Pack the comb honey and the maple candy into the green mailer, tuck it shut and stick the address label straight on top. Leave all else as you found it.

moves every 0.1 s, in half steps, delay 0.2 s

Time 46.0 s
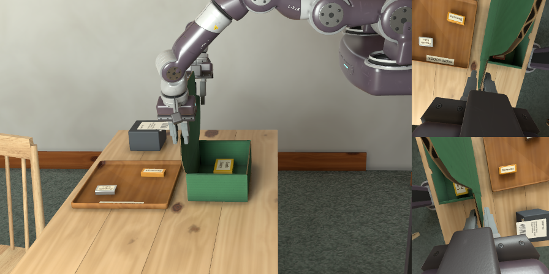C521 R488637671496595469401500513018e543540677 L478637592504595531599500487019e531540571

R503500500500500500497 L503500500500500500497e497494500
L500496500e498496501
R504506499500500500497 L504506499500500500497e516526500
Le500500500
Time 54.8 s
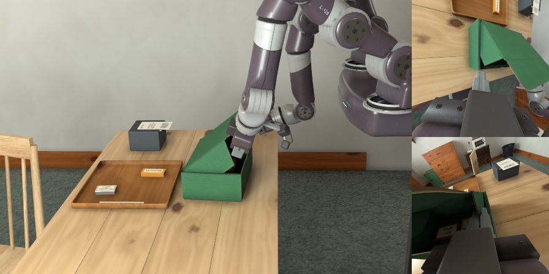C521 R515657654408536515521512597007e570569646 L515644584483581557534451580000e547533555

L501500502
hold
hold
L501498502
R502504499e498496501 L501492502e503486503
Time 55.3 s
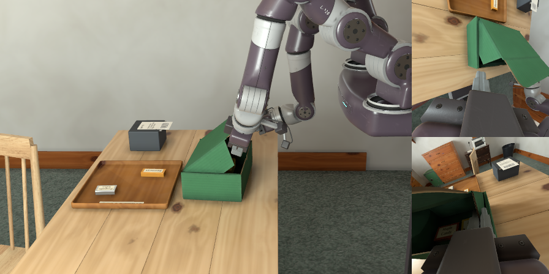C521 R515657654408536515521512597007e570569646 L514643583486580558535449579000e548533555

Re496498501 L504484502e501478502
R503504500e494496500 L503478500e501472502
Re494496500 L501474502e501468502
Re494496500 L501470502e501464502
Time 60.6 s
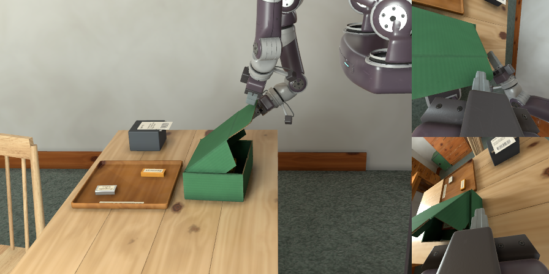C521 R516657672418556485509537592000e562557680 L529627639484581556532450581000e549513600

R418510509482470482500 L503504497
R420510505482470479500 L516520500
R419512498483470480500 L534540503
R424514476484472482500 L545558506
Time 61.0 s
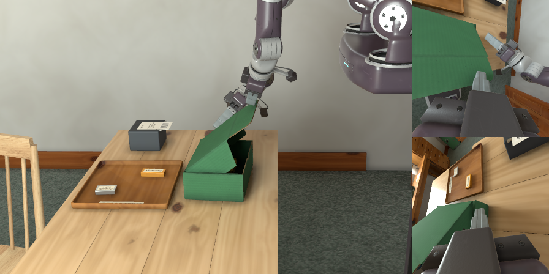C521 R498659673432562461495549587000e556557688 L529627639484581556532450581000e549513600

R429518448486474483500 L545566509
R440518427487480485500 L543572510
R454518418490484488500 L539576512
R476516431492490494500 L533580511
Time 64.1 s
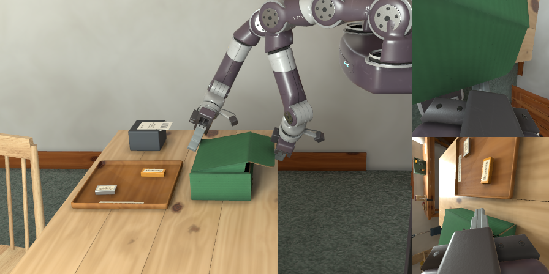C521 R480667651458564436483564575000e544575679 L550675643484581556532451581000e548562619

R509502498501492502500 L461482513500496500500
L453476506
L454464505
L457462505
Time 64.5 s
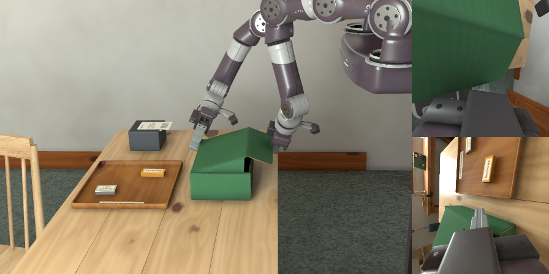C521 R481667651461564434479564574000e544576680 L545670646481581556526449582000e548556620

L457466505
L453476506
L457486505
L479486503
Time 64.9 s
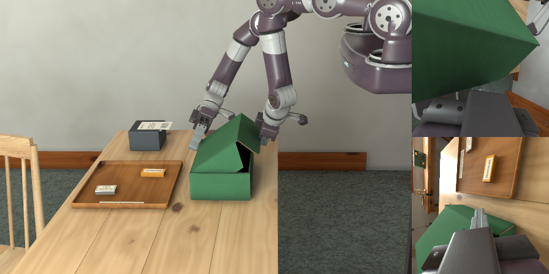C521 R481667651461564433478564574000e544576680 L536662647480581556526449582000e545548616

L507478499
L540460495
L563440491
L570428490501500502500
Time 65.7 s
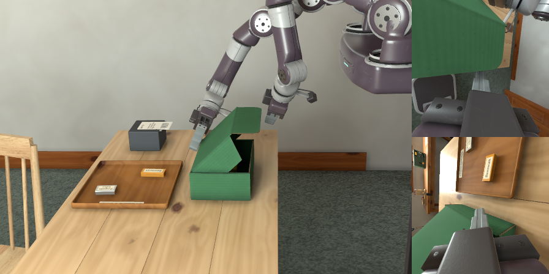C521 R481667651461564433478564574000e544576680 L544643647479580556526450582000e552529618

L453474503501500510500
L467492502
L489498499
hold
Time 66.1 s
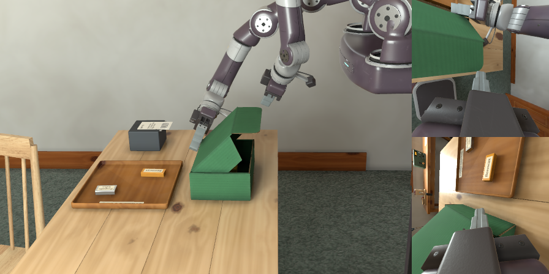C521 R482667651461564433478564574000e544576680 L539631647471577557532452582000e555518614

hold
hold
hold
hold
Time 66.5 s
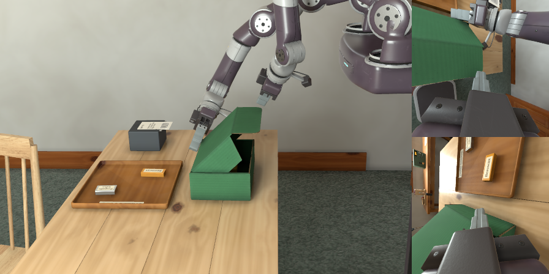C521 R482667651461564433478564574000e544576680 L537630647471577557532452582000e555518613

L503502497
hold
L503502497
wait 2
L490520495502502499500
L481540493500504497500
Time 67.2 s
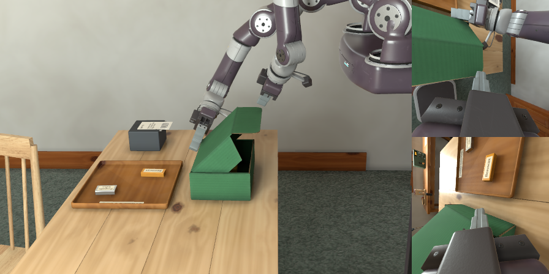C521 R482667651461564433478564574000e544576680 L537631647471577557532452582000e555518613

L484554493
L490556498
L492556499
L487554500
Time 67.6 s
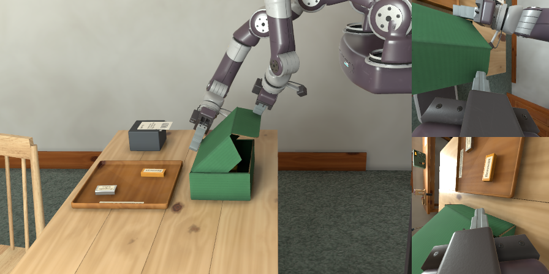C521 R481667651461564433479564574000e544576680 L534639646473577558533451581000e550525612

L482552500
L474550501
L480546501
L492542499
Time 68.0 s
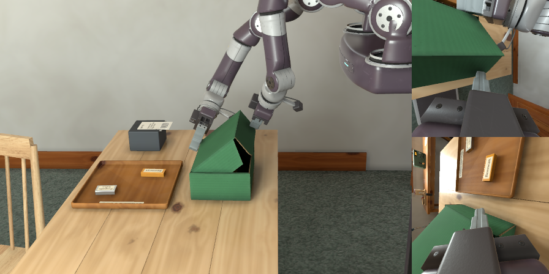C521 R481667651461564433478564574000e544576680 L531650647473577558533451581000e546536613

L502538499
L506536498
L509534498
L513532497
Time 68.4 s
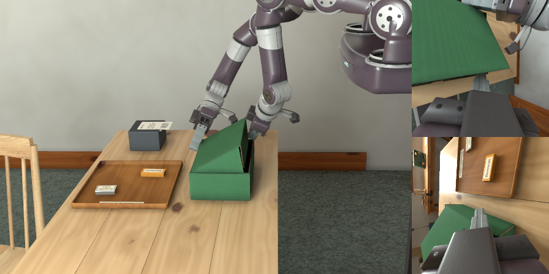C521 R481667651461564433478564574000e544576680 L530659647473577558533451581000e544545613

L523518496
L534500494
L534480494
L527472495
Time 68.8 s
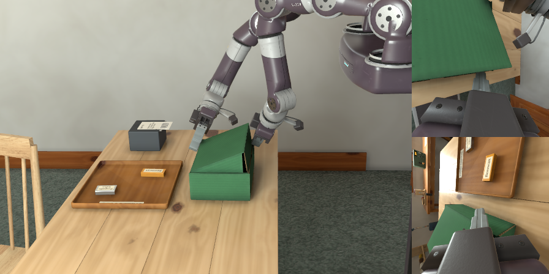C521 R481667651461564433478564574000e544576680 L533663647473577558533451581000e545551615

L516480497
hold
hold
hold
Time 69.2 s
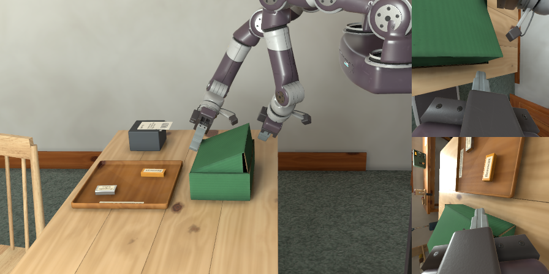C521 R482667651461564433478564574000e544576680 L538659646473577557533451581000e547547617

hold
R493486514502502499500 L498476491500500497500
R486468530499506498540 L491450484499500493500
R492456543494514500540 L473434478498500491500
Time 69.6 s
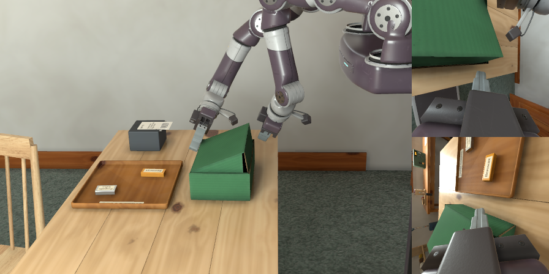C521 R482667651462564433479564574000e544576680 L538658646473577557533451581000e547547617

R505454549490522501530 L455434478498502491500
R514452554489530502500 L428456483
R519454553486532502500 L412486486499500498500
R518460548486534502500 L431524490
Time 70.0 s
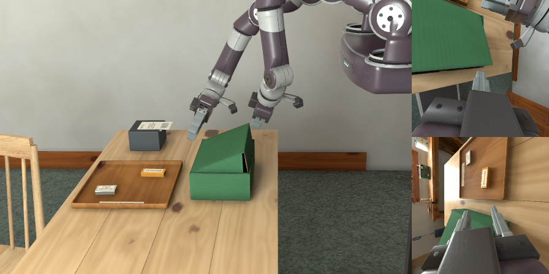C521 R480658661453561436488568573048e545568685 L530645642478579557530450581000e545532609

R513464546486534502500 L465550496
R508470543486534502500 L493564498
R501476541486532502500 L510564497
R494482536486532502500 L513556497
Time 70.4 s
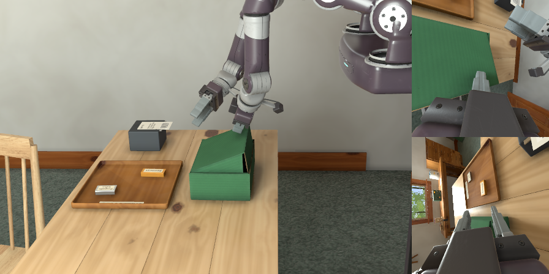C521 R483649672437554444505575566048e548558692 L518651641479580557530450581000e540536603

R489486533486534502500 L510544497
R485488531484534503500 L506534498
R488490532486534502500 L506526498
R489490533486534502500 L505514496
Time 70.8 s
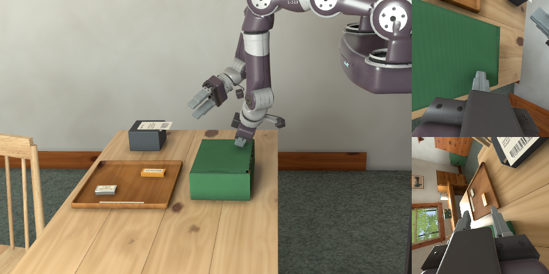C521 R482645680424548455519582554048e551555694 L519662641478580557530450581000e538547604

R487488534486534502500
R487488534486534502500
R487488534486534502500
R489490533486534502500
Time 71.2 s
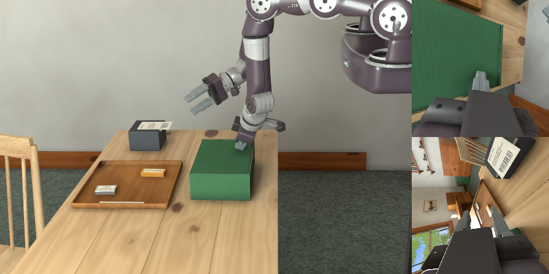C521 R479643688414542470530587538048e551555694 L520663641478579557530450581000e538550604

R489490533486534502500
R490490535487534503500
R490488535487536503500
R490488535486534502500
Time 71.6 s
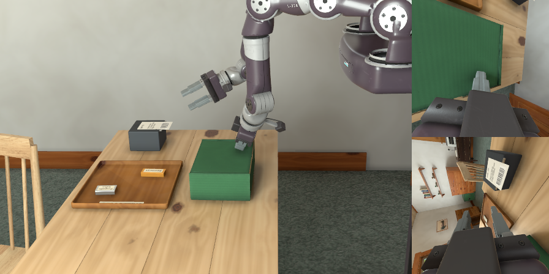C521 R476640696409539488537591520048e551554693 L520663641478579557530450581000e538550604

R490490532487532500500
R494492526490528501500
R497494521493522501500
R498496510496512501500
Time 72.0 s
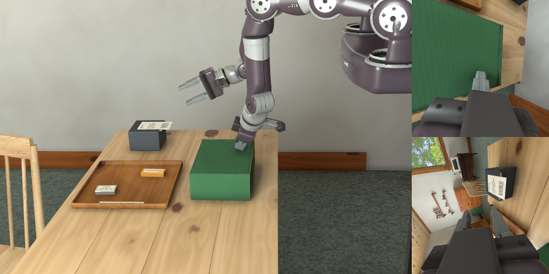C521 R474638703408538506538592501048e550553690 L520663641478579557530450581000e538550604

hold
R502500499
hold
L506502498
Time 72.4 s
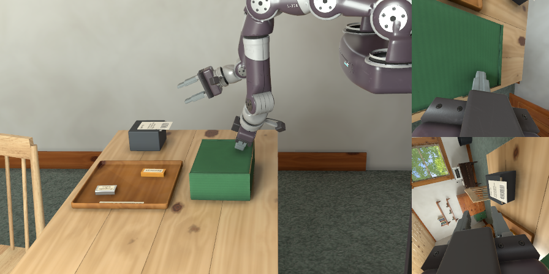C521 R473637705408538512538593495048e550552689 L520663641478579557530450581000e538550604

L507480496
L512454492
L514434470498500501500
L514432443497498503500
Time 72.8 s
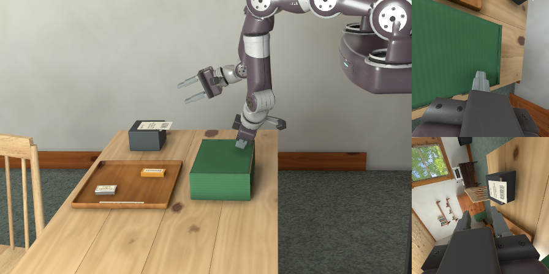C521 R473638705408538512538593495048e550552689 L520660640478580556530450582000e538548604

L512444419495498504500
L510460404495498504500
L509466397495498504500
L511468396494498505500
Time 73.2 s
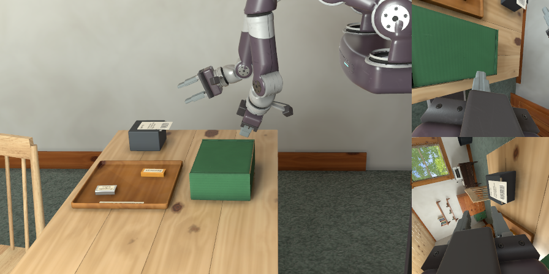C521 R473637705408538512538593495048e550552689 L523647627476581554530453583000e538534597

L511468399494496505500
L511466399495496507500
L509466397494498505500
L509468397494498505500
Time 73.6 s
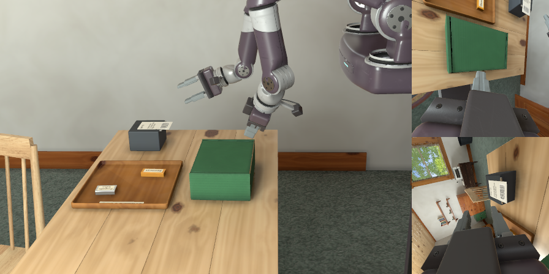C521 R473637705408538512538593495048e550552689 L525640606471581550530457585000e537526579

L509468397494496505500
L511468396494496505500
L511466396494498505500
L512466397492498506500
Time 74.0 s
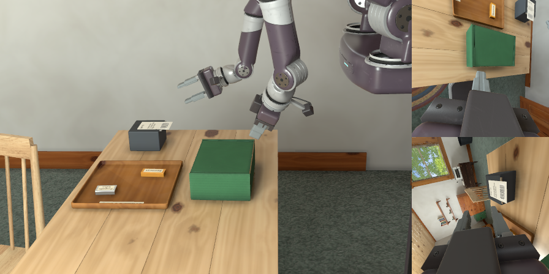C521 R473637705408538512538593495048e550552689 L527633585467582547530462588000e541518558

L511468399492496506500
L511468402493496504500
L509474416494498502500
L508482438495498504500
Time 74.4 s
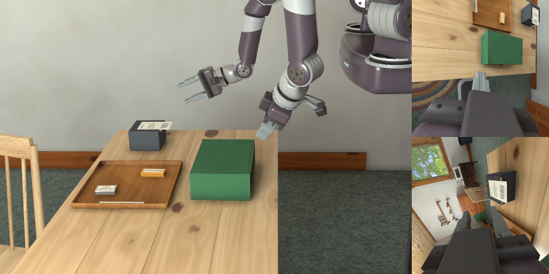C521 R473637705408538512538593495048e550552689 L529625563462582543530467590000e551510540

L504490465
hold
hold
hold
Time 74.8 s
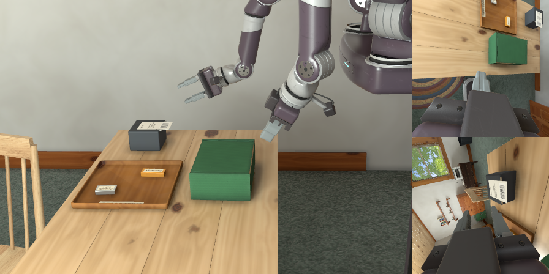C521 R473637705408538512538593496048e550552689 L530621552460583540529470591000e559506532

hold
hold
L503502503
hold
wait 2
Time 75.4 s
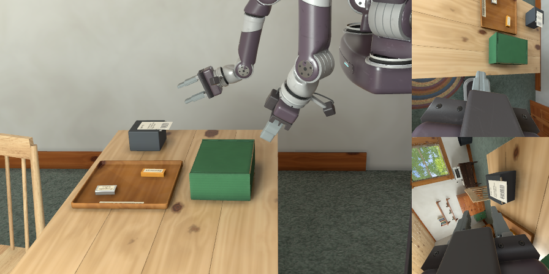C521 R473637705408538512538593496048e550552689 L530621553461583540529470591000e559506533

R502506499e505504496 L503506500e504500505
R502518499e505516496 L503518500e504514505
R503536500e502530499 L503536500e501530504
R501548502e499542498 L501546502e498540501
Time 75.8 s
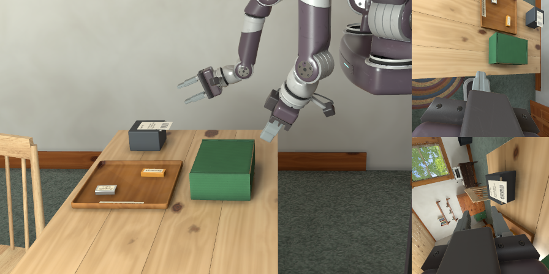C521 R473638705408538512538593496048e550553689 L530622553461583540529470591000e560506533

R501550502e499544498 L501550502e498542501
R503542500e499536498 L501542502e504536505
R503526500e502522499 L503528500e508522506
hold
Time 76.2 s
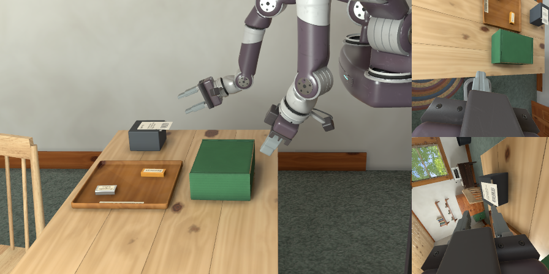C521 R473648705408538512538592495048e550562689 L530632553461583540529470591000e559515533

R503502500
hold
hold
hold
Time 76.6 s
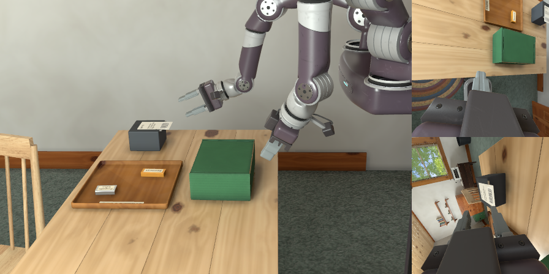C521 R473650705408538512538593495048e551565689 L530633553461583540529470591000e560518533

R490522503
R480542507
R468558509500502500500
R461562513
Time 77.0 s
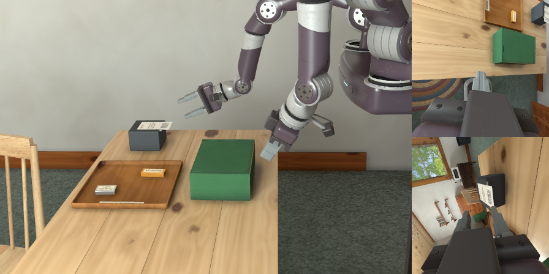C521 R471653705408538512538592496048e550567689 L530634553461583540529470591000e560518533

R459548511
R462528508
R464512507
R468506506
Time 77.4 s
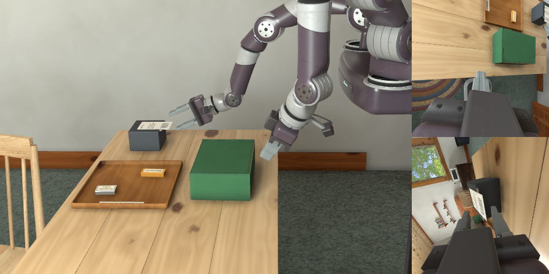C521 R463663708408538513538593495048e549581688 L530634553461583540529470591000e560518533

R480502504
hold
hold
R502500499498500501460
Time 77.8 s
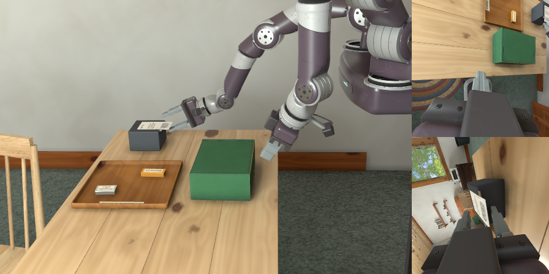C521 R457664709408538513538593495048e548587687 L530634553461583540529470591000e560518533

R502502499498500501460
R501502502500500500472
hold
R501500502
